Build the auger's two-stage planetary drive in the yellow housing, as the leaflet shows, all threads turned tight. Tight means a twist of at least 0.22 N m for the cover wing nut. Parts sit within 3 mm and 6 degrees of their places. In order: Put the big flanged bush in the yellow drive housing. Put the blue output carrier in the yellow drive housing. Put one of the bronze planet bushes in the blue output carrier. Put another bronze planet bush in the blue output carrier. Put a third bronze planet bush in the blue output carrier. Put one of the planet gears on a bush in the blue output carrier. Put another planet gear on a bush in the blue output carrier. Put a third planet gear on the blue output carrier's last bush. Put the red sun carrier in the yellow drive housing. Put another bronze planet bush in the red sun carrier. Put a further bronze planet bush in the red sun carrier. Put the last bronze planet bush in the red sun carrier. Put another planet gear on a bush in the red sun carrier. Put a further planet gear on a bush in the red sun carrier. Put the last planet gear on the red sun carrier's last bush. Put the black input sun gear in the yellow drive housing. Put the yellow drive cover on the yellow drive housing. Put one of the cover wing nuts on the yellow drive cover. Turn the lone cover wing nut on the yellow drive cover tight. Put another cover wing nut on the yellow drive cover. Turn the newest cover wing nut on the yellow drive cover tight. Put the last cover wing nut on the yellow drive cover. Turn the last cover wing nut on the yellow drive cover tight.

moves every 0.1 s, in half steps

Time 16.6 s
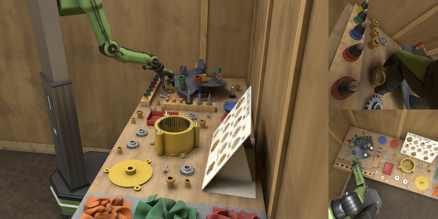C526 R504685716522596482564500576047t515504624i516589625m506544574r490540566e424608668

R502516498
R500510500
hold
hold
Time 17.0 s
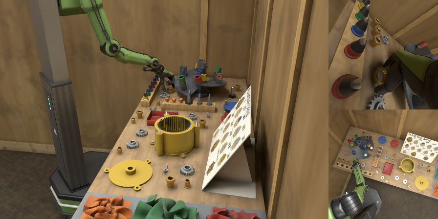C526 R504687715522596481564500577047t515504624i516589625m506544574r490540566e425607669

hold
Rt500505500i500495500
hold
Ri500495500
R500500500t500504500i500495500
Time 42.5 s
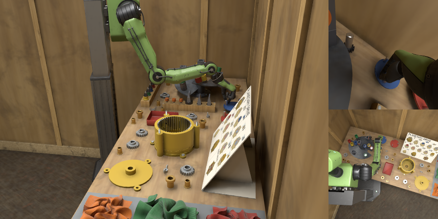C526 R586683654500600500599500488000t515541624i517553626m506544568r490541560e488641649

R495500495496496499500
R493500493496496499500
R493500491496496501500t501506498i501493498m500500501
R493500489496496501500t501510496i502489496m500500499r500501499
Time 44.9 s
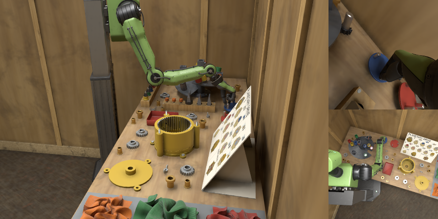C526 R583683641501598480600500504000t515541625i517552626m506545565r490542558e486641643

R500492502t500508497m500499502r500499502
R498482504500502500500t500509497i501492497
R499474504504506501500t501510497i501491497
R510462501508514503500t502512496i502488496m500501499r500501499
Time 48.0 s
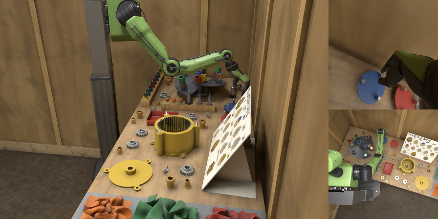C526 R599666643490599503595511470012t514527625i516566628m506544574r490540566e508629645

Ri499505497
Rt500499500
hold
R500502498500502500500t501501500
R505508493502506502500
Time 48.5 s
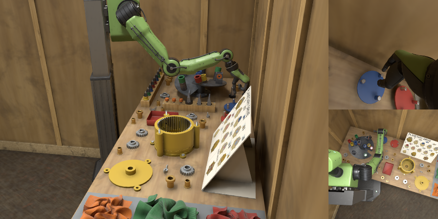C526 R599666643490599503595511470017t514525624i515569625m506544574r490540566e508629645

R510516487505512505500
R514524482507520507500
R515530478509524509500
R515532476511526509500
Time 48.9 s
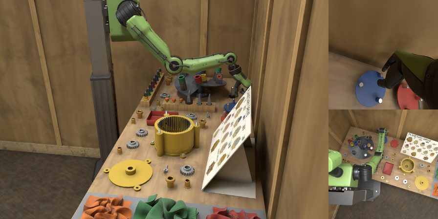C526 R601671640486598510589517459016t515525624i515569625m506544574r490540566e512625644

R513530477509526507500
R510526483507522505500
R505524489506514503500
R503524494
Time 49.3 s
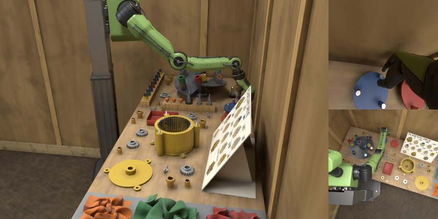C526 R603677637483597518581524447016t515525624i515569625m506544574r490540566e517620644

R498526498
R500524500500498500500
R500520500
R500510500
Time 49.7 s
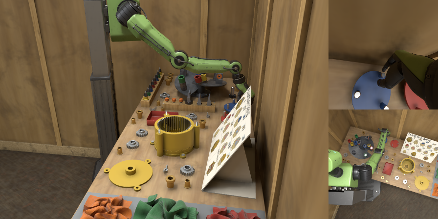C526 R603682636483597518581524447016t515525624i515569625m506544574r490540566e518619644

hold
hold
hold
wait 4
R502500502
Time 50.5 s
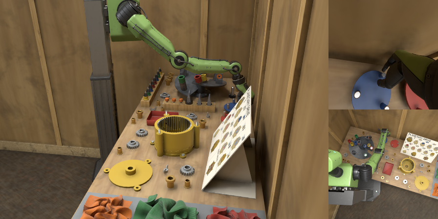C526 R603682636483597518581524447016t515525624i515569625m506544574r490540566e518619644

hold
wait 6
Rt500505500i500497500
hold
Rt500505500i500497500
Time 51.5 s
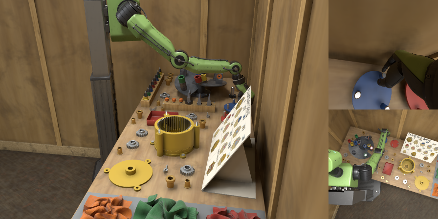C526 R603682637483597519581524447012t515529624i515567625m506544574r490540566e518619644

Rt500504500i500497500
Rt500504500i500497500
Rt500504500i500497500
Rt500505500i500496500
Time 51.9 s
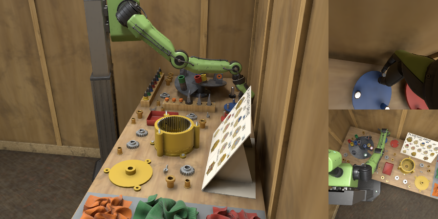C526 R603682637483597519581524447006t515533625i516564625m506544574r490540566e518619644

Rt500499500i500496500
Ri500496500
Ri500496500
Rt500503499i500499499
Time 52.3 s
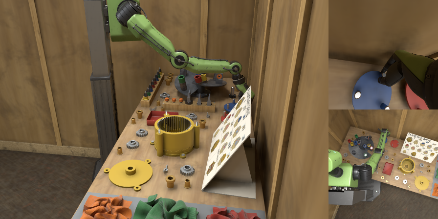C526 R604682637483597519581524447005t515532625i516560626m506544574r490540566e518619644

Rt501518494i502486494m500500498r500500499
Rt502527489i504477489m500500497r500500497
Rt501521493i503482493m500500497
Rt502521493i502481493m500500497r500500497
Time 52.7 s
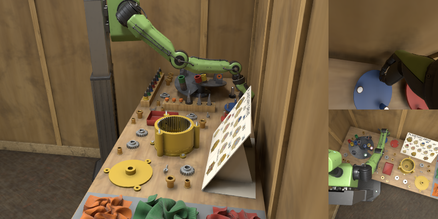C526 R603682637483597519581524447000t514541622i519550622m506544571r490540563e518619645

Rt503520491i500486493m500500497r500500497
Rt505522489i503481490m500500497
R500500500t502497502i498506503m500500505r500500504
Rt502498503i498504503
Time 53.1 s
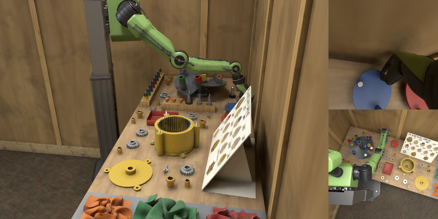C526 R603682637483597518581524447000t513541623i517553624m506543572r490540563e518619644

Rt502500502
Rt501500501
Rt500487500i498511500
Rt500485500i498513500
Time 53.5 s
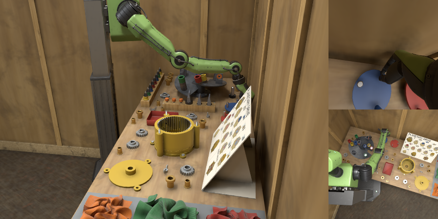C526 R603682636483597518581524447002t515535625i516560625m506544575r490540566e518618644

Ri499511500
hold
Ri500502500
hold
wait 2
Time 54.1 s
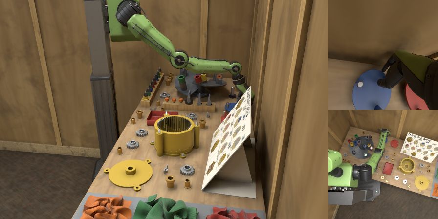C526 R603682636483597518581524447015t515526624i515568625m506544575r490540566e518618644

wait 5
R502500498
R504500497
hold
hold
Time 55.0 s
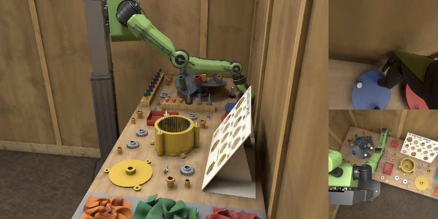C526 R604682636483597518581524447015t515526624i515568625m506544575r490540566e519618644

R500500500
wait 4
Rt500506500i500495500
hold
Ri500494500
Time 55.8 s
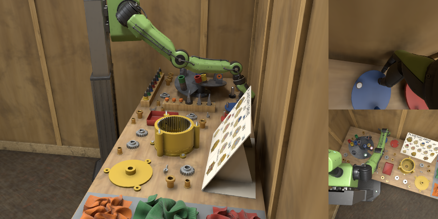C526 R604682636483597518581524447008t515531624i515563626m506544575r490540566e519618644

Rt500505500i500494500
Rt500504500i500494500
Rt500504500i501494500
Rt500505500i500499499
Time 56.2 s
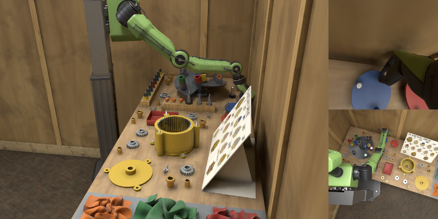C526 R604682636483597518581524447000t515535624i516557626m506544575r490540566e519618644

Rt500505500
Rt500505500
Rt500505500
Rt501505498i501496499m500500499
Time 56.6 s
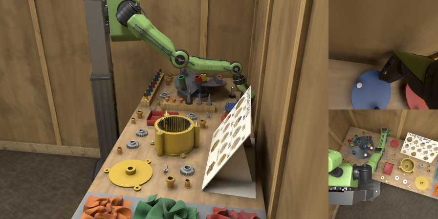C526 R604682636483597518581524447000t515542625i516559625m506544575r490540566e519618644

Rt502517493i503482494m500500497r500500498
Rt500501500i500497501m500499500r500500501
Ri500499501m500500501r500500501
Ri500497501
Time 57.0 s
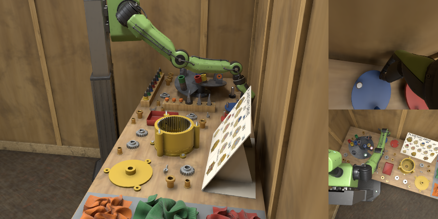C526 R604682636483597518581524447000t515542624i516556626m506543574r490540566e519618644

Rt501507497i502491497
Rt503525489i505475488m500500497r500500497
Rt502521491i503481491
Rt501506496i501495496m500500499r500500499
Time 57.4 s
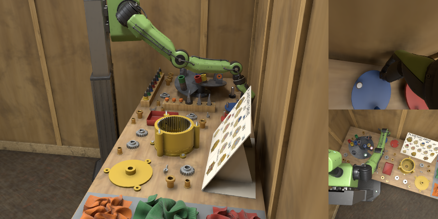C526 R604682636483597518581524447000t515545624i520553626m506544572r490540564e519618644

Rt500487500i499511500m500500502r500500502
Rt499479500i496516500
Rt499482501
Rt500490501i498508501
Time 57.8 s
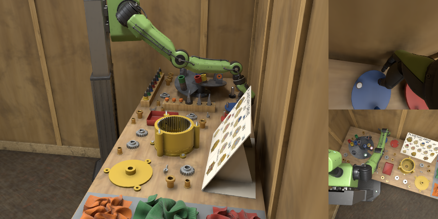C526 R604682636483597518581524447015t514526624i516568626m506544574r490540566e519618644

Ri499502500
Ri499500500
Rt500501500
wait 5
Rt500504500i500494500
hold
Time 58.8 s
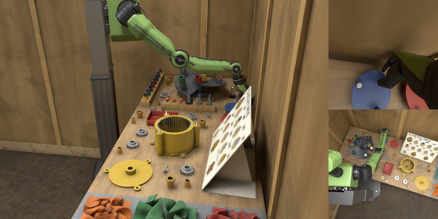C526 R604682636483597518581524447013t515527624i515566626m507544574r490540566e519618644

Rt500504500i500494500
Rt500504500i500494500
Ri501494500
Rt500504500i501493500
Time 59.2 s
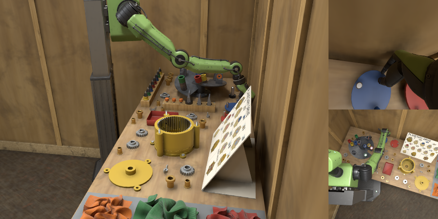C526 R604682636483597518581524447005t515532624i516560626m507544574r490540566e519618644

Rt500504500i500498499
Rt500504500i500499499
Rt500504500i500500499
Rt500504500
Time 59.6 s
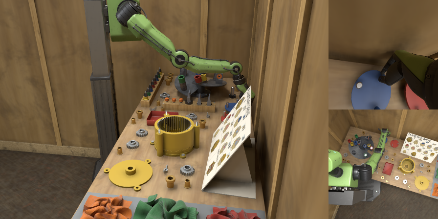C526 R604682636483597518581524447000t515537624i516558625m507544574r490540566e519618644

Rt500504500
Rt500504500
Rt500504500
Rt500503499i500496499
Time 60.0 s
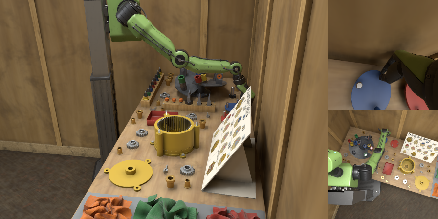C526 R604682636483597518581524447000t515541624i516558625m507544574r490540566e519618644

Rt502516493i503482493m500500498r500500498
Rt500502500i501496500m499500500r500500501
Ri500498501m500500501r500500501
Rt499500501
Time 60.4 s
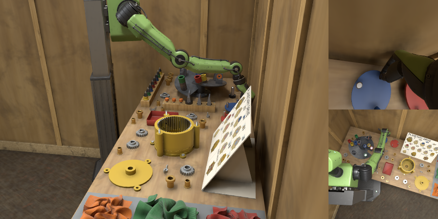C526 R604682636483597518581524447000t515542625i516555626m506544574r490540566e519618644

Rt500501499
Rt501506498i501495498m500500498r500500498
Ri501495498m500500497r500500497
Rt501504499i501497499
Rt500495500i499504500m500499500r501500500
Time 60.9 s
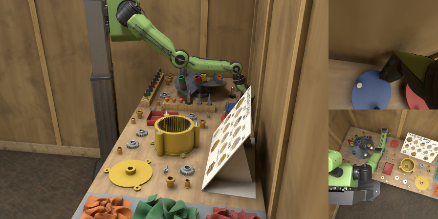C526 R604682636483597518581524447000t515543624i517554626m506544572r490540564e519618644

Rt500486500i499511500m500500502r500500502
Rt500484500i499513500
hold
Rr500500501
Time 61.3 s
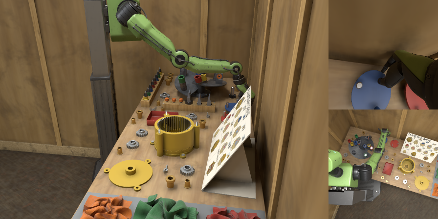C526 R604682636483597518581524447012t515528624i516566626m506544574r490540565e519618644

hold
hold
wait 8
Rt500505500i500494500
hold
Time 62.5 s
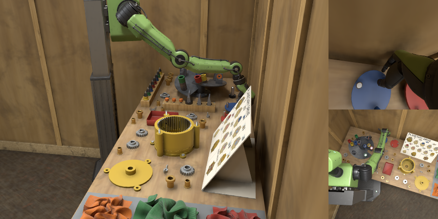C526 R604682636483597518581524447013t515527624i516566626m506544574r490540566e519618644

Rt500505500i500494500
Rt500504500i501493500
Rt500503500i501494500
Rt500504500i500498499
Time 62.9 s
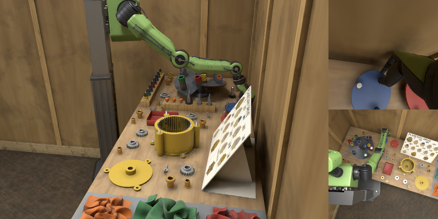C526 R604682636483597518581524447004t515533624i516559626m506544574r490540566e519618644

Rt500504500
Rt499504500
Rt500504500
Rt500504500
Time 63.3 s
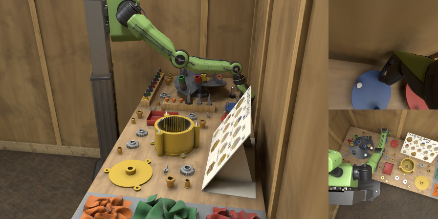C526 R604682636483597518581524447000t515537624i516558625m506544574r490540566e519618644

Rt500504500i500501500
Rt500504500
Rt500503499i500497499
Rt502516493i503483494m500500498r500500498
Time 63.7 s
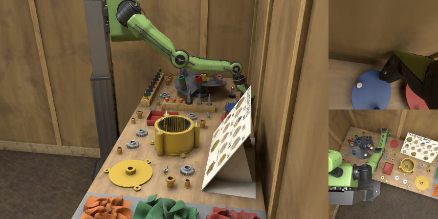C526 R604682636483597518581524447000t515542624i516558625m506544574r490540566e519618644

Rt500502500i500497501m500500501r500499500
Rm500500501r500500501
Ri500498501r500500501
Rt500502499i501493499
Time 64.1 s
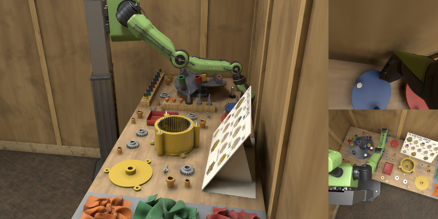C526 R604682636483597518581524447000t515543624i516556626m507544574r490540566e519618644

Rt502519492i504479491m500500498r500500498
Rt503526488i505474487m500500497r500500497
Rt502518493i503484492m500500497r500500497
Rt501508497i501494497m500500497r500500497
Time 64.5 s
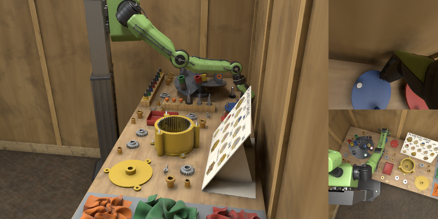C526 R604682636483597518581524447000t514544624i517552625m507544572r490540564e519618644

Rt501503498i501498499m500500497r500500497
Rt501500499i501499500r500500498
Rt500492500i500505500m500500501r500500501
Rt500484501i499513501m500500504r500500504
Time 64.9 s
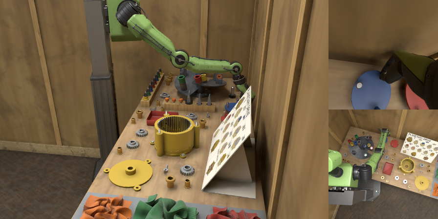C526 R604682636483597518581524447000t515541624i517555626m507544569r490540561e519618644

Rt500483500i498515500m500500505r500500505
Rt500488500m500499503
Rm500500502
Rt500499500
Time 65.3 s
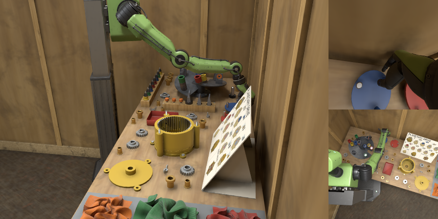C526 R604682636483597518581524447016t515525624i515569626m507543574r490540566e519618644

hold
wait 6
Rt500503500i500496500
hold
Rt500503500i500495500
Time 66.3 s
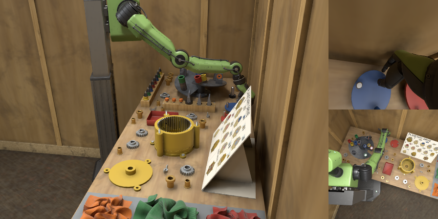C526 R604682636483597518581524447013t515527624i515567626m507544575r490540566e519618644

Rt500503500i500495500
hold
Rt500503500i501495500
Ri501495500
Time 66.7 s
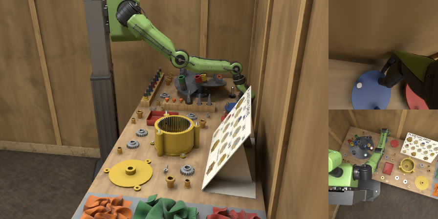C526 R604682636483597518581524447007t515531624i516561626m507544575r490540566e519618644

Rt500503500i501495500
Ri499500500
Rt500503500i500500499
Rt500503501
Rt500503501
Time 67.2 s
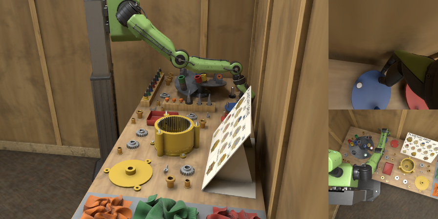C526 R604682636483597518581524447003t515534624i516559625m507544575r490540566e519618644

Rt500504500
Rt500506500i500501501
Rt500506500
Rt500505500i500501500
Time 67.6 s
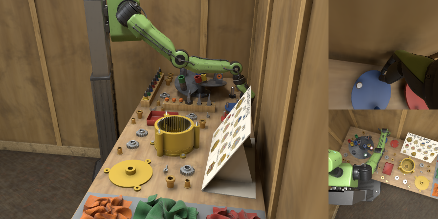C526 R604682636483597518581524447000t515540625i516560626m507544575r490540566e519618644

Rt500506498i500493498m500500499
Rt502518492i503480492m500500497r500500498
Rt504530484i506468484r500500497
Rt500498501i500501501m500500501r500500501
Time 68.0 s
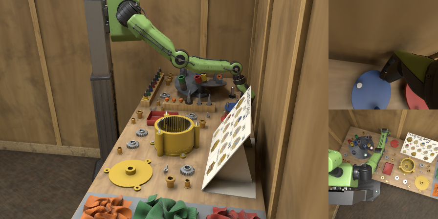C526 R604682636483597518581524447000t516546623i516555624m507544572r490540564e519618644

Rt499497501i500500501r500500502
Rt500497501i500500501
Rt500499500i501497500
Rt500488500i499508500
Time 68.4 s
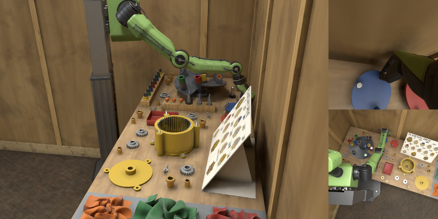C526 R604682636483597518581524447000t515541624i517555626m507544574r490540566e519618644

Rt500483500i499513500
hold
Rt500492500i499508500
Ri499503500
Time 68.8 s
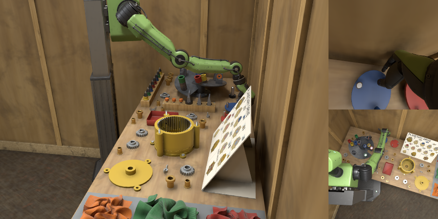C526 R604682636483597518581524447016t515526624i515569626m507544574r490540566e519618644

Ri499501500
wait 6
Rt500505500i500494500
hold
Rt500505500i501494500
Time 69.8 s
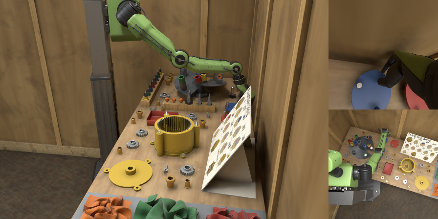C526 R604682636483597518581524447010t515529624i515564626m507544574r490540566e519618644

Rt500504500i501494500
Rt500504500i501494500
Rt500504500i501494500
Rt500504500i500499499
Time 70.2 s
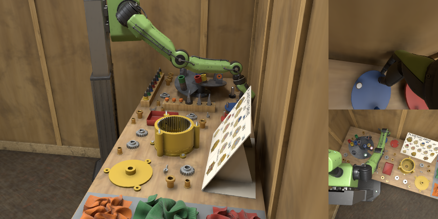C526 R604682636483597518581524447002t515534624i516558626m507544574r490540566e519618644

Rt500504500i500499499
Rt500504500
Rt500504500
Rt500504500
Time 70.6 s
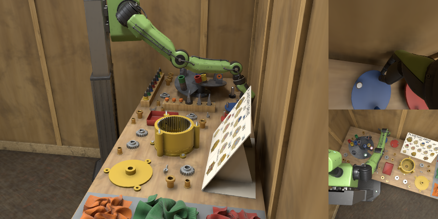C526 R604682636483597518581524447000t516539624i516558625m507544574r490540566e519618644

Rt500504500
Rt500501500i500499500
Rt501511496i502488496m500500498r500500498
Rt499502500i500497500m499500500r500500499
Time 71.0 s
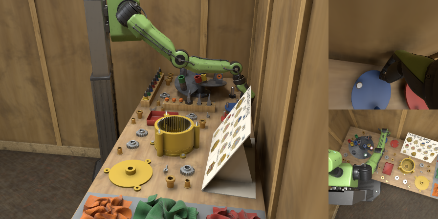C526 R604682636483597518581524447000t516543624i517554624m507544573r490540565e519618644

Ri500498501r500500501
Ri500498501r500500501
Rt500501500i501495500
Rt502516494i503484494m501500499r500500499
